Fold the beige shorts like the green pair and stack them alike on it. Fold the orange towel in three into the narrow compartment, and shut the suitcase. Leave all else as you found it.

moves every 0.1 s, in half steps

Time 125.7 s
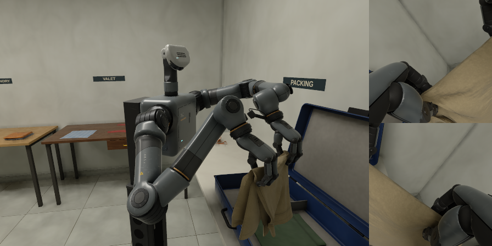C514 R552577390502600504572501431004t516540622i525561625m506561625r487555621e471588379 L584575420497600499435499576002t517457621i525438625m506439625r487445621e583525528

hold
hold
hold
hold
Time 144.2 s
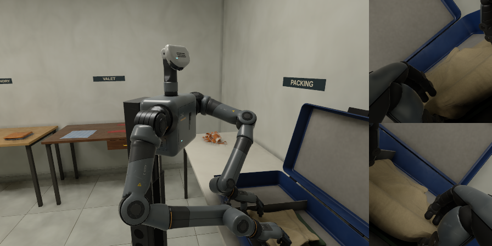C514 R580662414533594509593466513035t517521624i526573625m506573624r485573621e455606397 L576661457534594499406534495035t517479623i526427624m506427625r485427621e575563506

L500498500
Rr500501500
hold
hold
R496484499 L496486499e499482490
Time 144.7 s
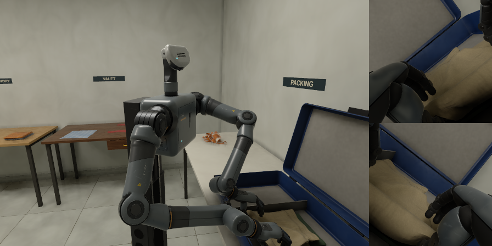C514 R580662414533594509593466513040t517518624i526575625m506575624r485575621e455606397 L576661457534594499406534495039t517481623i526425624m506425625r485425621e575563506

R494468500500500502500 L492470500e502462483
R489456499501500504500 L489456499499500504500e506458492
R489450499500500506500 L489450499500500506500e512458505
R494442500498500509500 L494442500500500508500
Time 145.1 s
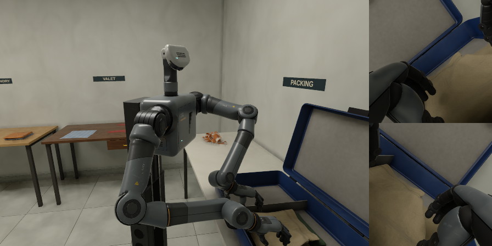C514 R578653414530595509594469513040t517518624i526575625m506575624r485575621e453602393 L574652456532595499405532495039t517481623i526425624m506425625r485425621e576554505

R498438500499500511500 L498438500501500510500
R500436500499498513500 L503436503499500513500
R502434500498498515500 L501436506500500515500
R502436500496500517500 L500436508499500519500
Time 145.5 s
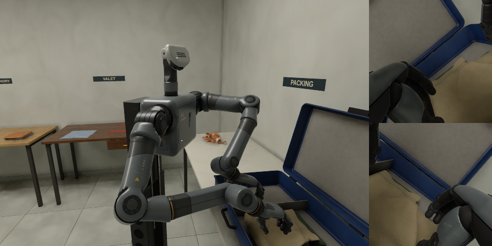C514 R577640414522597508596477514040t517518624i526575625m506575624r485575621e457596385 L573639457523597498403523495039t517481623i526425624m506425625r485425621e580543511

R502438500497500519500 L501436510499500521500
R504440499497498521500 L503440514499500521500
R504444499497498521500 L503446514499500521500
R504452499497498519500 L501454512499500519500
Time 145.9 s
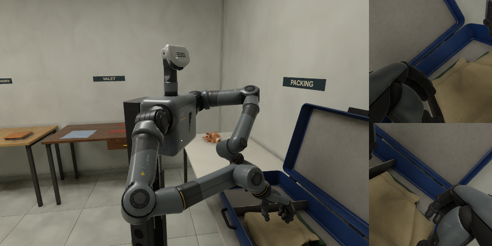C514 R577627414507600506599492515040t517518624i526575625m506575624r485575621e465589379 L573626460508600497400508495039t517481623i526425624m506425625r485425621e583532523

R502462500496500517500 L501462510500500515500
R500478500 L500480506501500510500
hold
R500500498 L500500498
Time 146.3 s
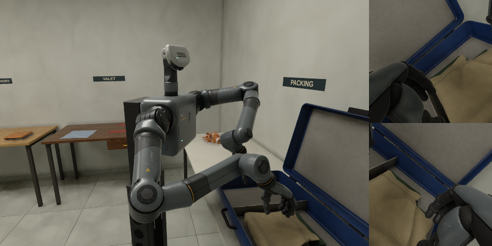C514 R577622414499600504599500515040t517518624i526575625m506575624r485575621e470586377 L573621461500600497400500495039t517481623i526425624m506425625r485425621e584529529

hold
hold
hold
R502500501 L500500502
